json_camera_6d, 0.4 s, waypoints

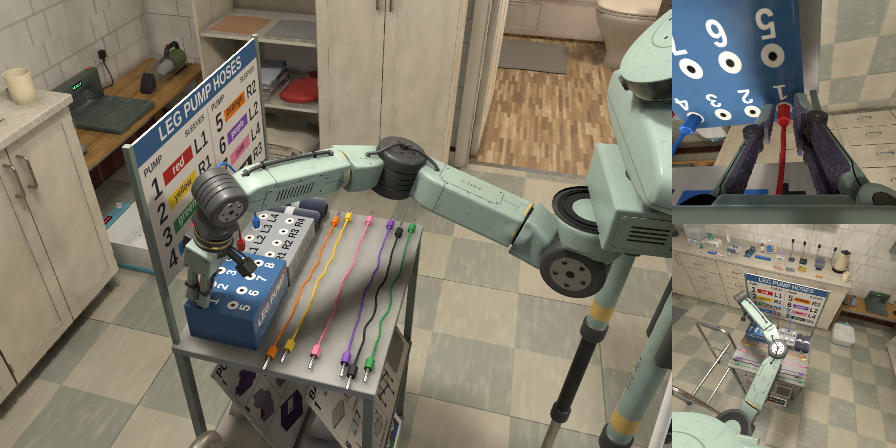R -243 121 1077, -26 66 70, -44 57 -70, 22. Camera 858, -1 -80 -60
{"arm": {"position": [-0.243, 0.121, 1.077], "rotation": [0.861, 0.488, -0.140, -0.435, 0.567, -0.700], "gripper": 0.022}}

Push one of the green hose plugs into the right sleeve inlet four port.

{"arm": {"position": [-0.238, 0.118, 1.073], "rotation": [0.863, 0.487, -0.138, -0.433, 0.568, -0.700], "gripper": 0.022}}
